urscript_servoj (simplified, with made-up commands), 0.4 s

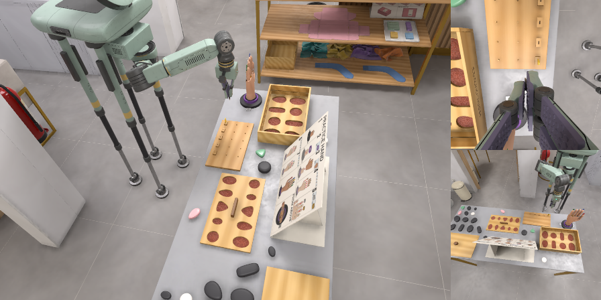R joints 58 115 -75 91 -64 103 118, 712 -58 215, -1 -1 -100, -98 -20 1, 2. Torso joints 609. Base. Camera 1274 -1027 1125, -36 55 -75, 89 44 -10
servoj([1.0070, 2.0028, -1.3145, 1.5945, -1.1171, 1.8059, 2.0604])
rq_move(252)
set_torso([0.609])
set_base([0.000, 0.000, 0.0000])

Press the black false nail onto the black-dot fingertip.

servoj([0.8086, 2.1135, -1.3080, 1.4753, -1.0232, 1.8590, 2.1748])
rq_move(255)
set_base([0.000, 0.000, 0.0001])
